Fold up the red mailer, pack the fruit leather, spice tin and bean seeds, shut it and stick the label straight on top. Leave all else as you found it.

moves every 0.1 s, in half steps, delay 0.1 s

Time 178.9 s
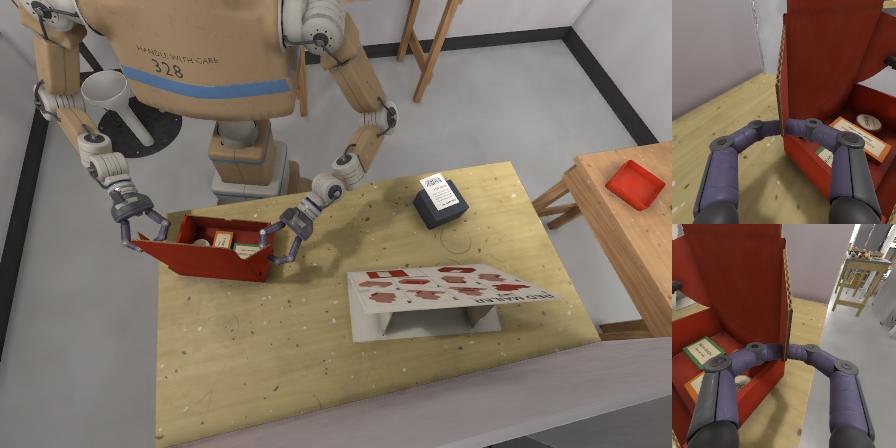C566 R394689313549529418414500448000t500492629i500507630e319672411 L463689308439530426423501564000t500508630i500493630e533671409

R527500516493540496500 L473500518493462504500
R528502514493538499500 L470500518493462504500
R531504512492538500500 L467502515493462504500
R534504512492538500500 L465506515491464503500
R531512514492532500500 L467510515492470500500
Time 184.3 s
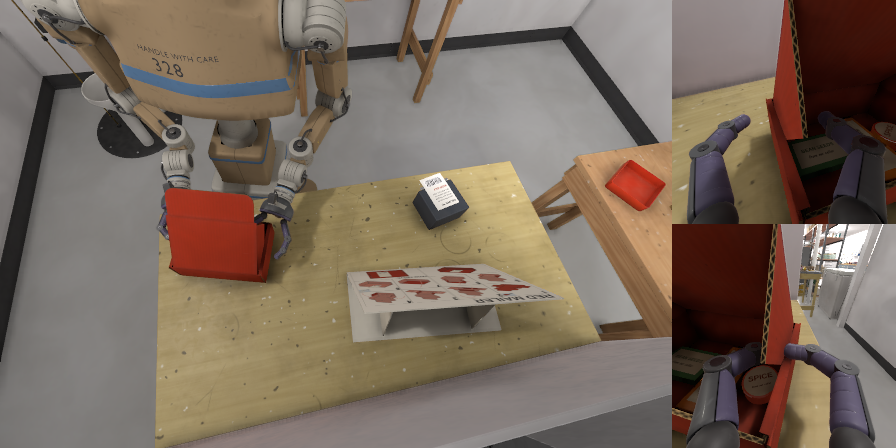C566 R402702322516515402401501484000t500491630i500507630e352682428 L457702318469516406405500531080t500549646i500452646e503679433

hold
L500494503
L501494507
L504492518
L510490533500502500500
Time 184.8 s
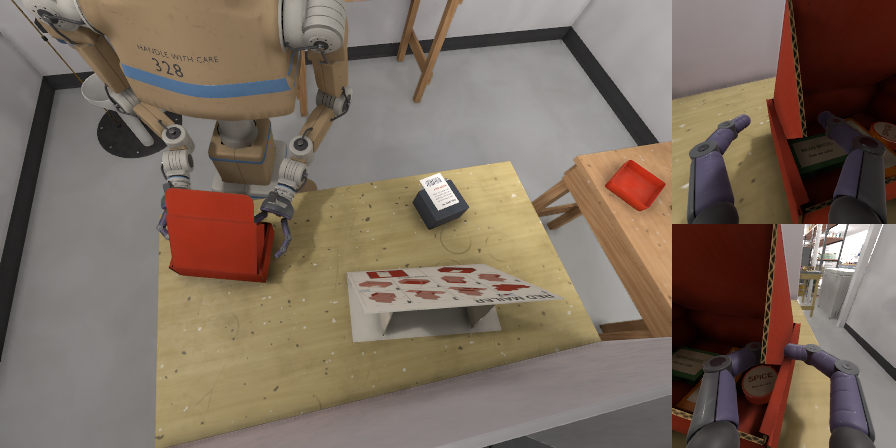C566 R402702322516515402401501484000t500491630i500507630e352682428 L457702320469516406405500531080t500549646i500452646e504679434

L519486545500504500500
L534480551499512499500
L552468544497526497500
L565456532499540496500
L566446516500552494500
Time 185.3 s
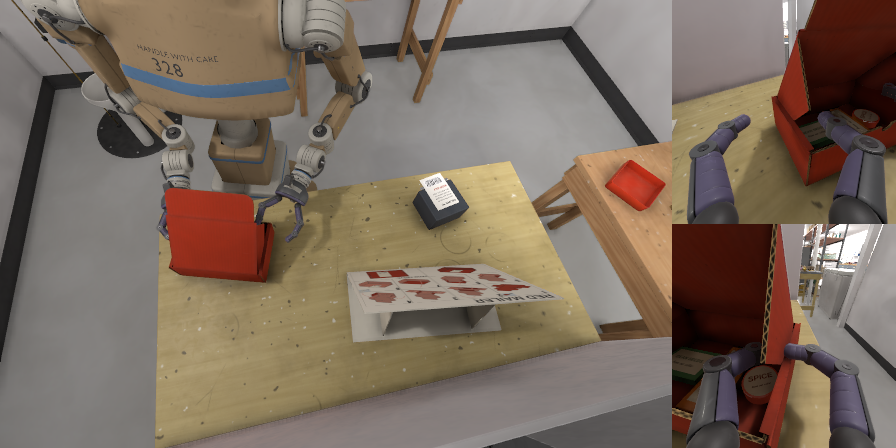C566 R402702322516515402401501484000t500491630i500507630e352682428 L466696331457516411410502544080t500549646i500452646e518672442

L554434506500560494500
L530422496501562493500
L503414489506560492500
L479404481509560492500
L463402477510560490500
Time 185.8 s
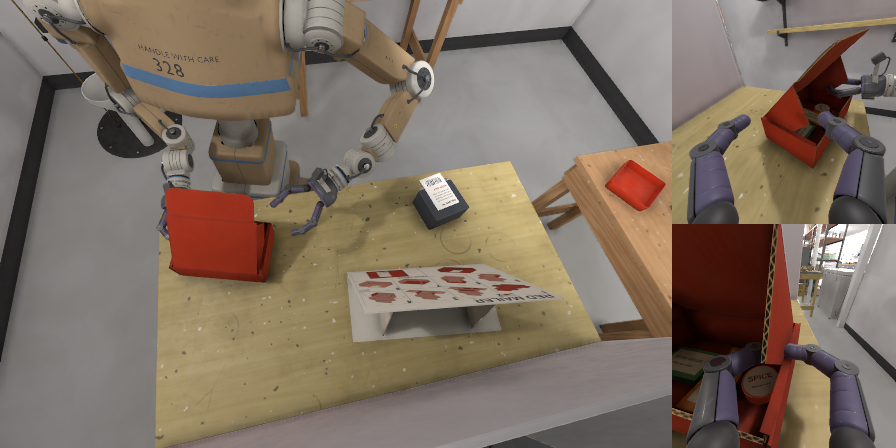C566 R402702322516515402401501484000t500491630i500507630e352681428 L474677332419522446445505584080t500549646i500452646e554650422

L455414477511554489500
L448430478513546490500
L432446483516540490500
L417464484518534490500
Rt500512490i500487494 L403486487521528487500
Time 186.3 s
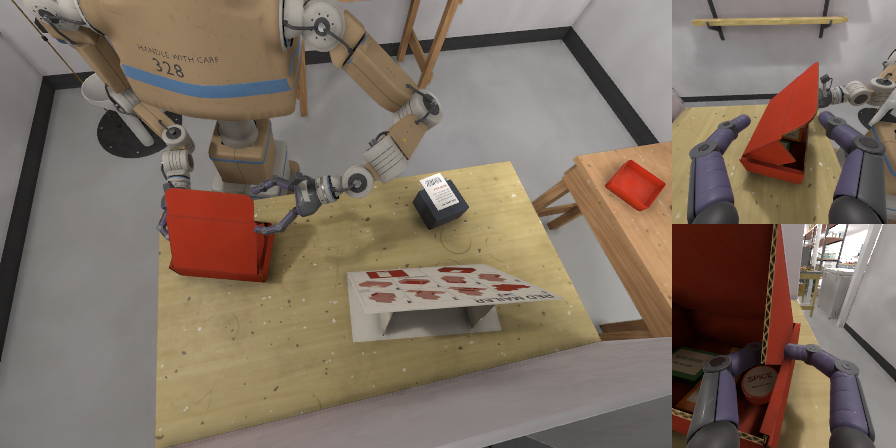C566 R402702322516515402401501484000t500491630i500507630e352681428 L459660327407534488486495599080t500549646i500452646e553643387

L394502486523522486500
L387510488524518485500
L391514489523516486500
L393516491521516487500
L404518494516514487500
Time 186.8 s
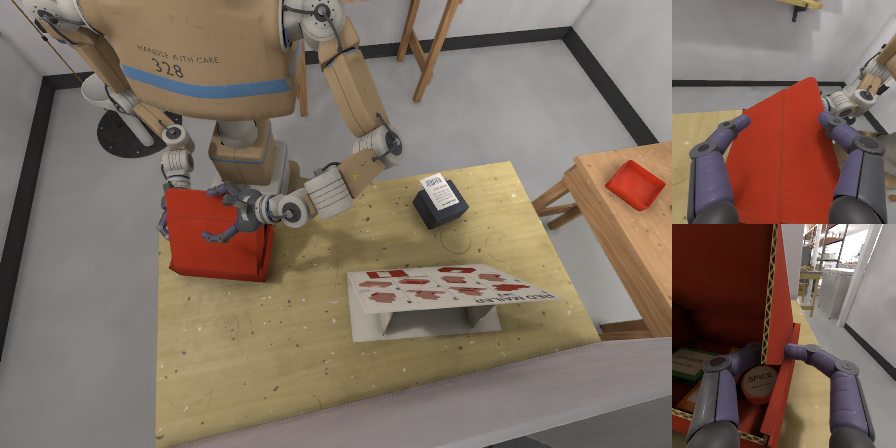C566 R402702322516515402401501484000t500491630i500507630e352681428 L431663325411544515503474597080t500549646i500452646e528642358

L436524504503508492500e444486471
L465530515489504494500
L487534524477502494500
L493536527472500491500
L494540523475500488500
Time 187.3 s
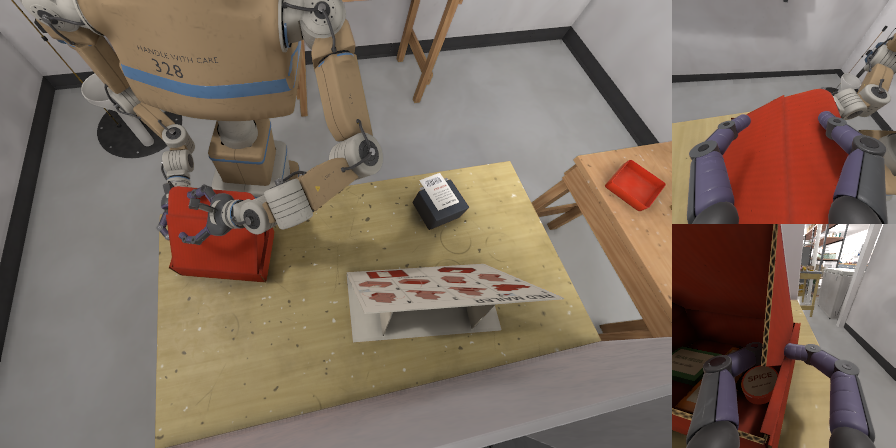C566 R402702322516515403401501484000t500491630i500507631e352681428 L419670327416551518508479597081t500550646i500452646e515640351

L493542513479502484500t500499500
L491542503485502479500t500498500
L490542496489502474500
L492538486495502477500
L493536479499500482500
